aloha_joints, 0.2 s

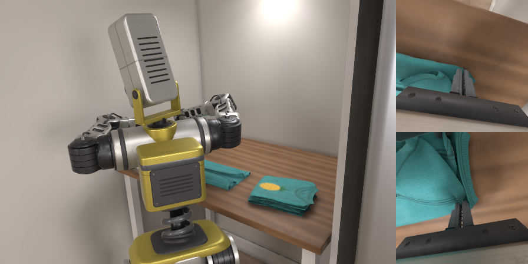R joints 95 24 -117 60 -73 71 91, 574 -200 817, 1 0 -100, 86 51 1, 4. L joints 90 -10 -107 49 101 -76 0, 506 -82 817, 2 -1 -100, 85 52 1, 4. Torso joints 338. Base. Camera -879 160 1424, 91 -28 -31, -31 -95 -6
[1.568, -0.180, -1.867, 0.861, 1.760, -1.328, -0.004, 0.03, 1.665, 0.424, -2.034, 1.043, -1.270, 1.247, 1.582, 0.04, 0.338, 0.000, 0.000, 0.000]

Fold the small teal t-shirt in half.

[1.562, -0.183, -1.867, 0.853, 1.762, -1.329, -0.010, 0.00, 1.660, 0.423, -2.036, 1.038, -1.270, 1.248, 1.578, 0.01, 0.338, 0.000, 0.000, 0.000]
